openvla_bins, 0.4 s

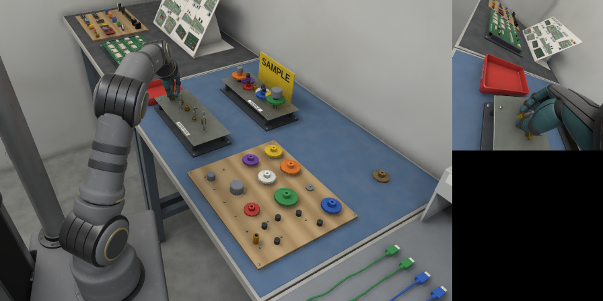R -166 -172 1171, -1 77 64, 26 -61 75, 11, tips 12 27 105, 19 51 105, 5 51 105. Base. Camera 669, 1 -77 -64

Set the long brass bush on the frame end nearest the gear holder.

128 126 126 128 128 128 58 128 127 128 128 130 128 128 130 128 128 128 128
